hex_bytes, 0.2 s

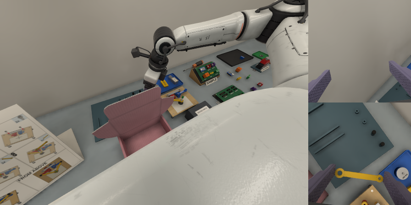R -26 395 349, -21 97 8, 33 -1 94, 105. L -425 -4 68, 11 28 95, 98 13 -15, 128. Base. Head -30 54. Camera 510, 0 81 58, 100 0 0

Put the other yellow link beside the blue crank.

61192F7587DE80487740F800800800800800800000800800800800800
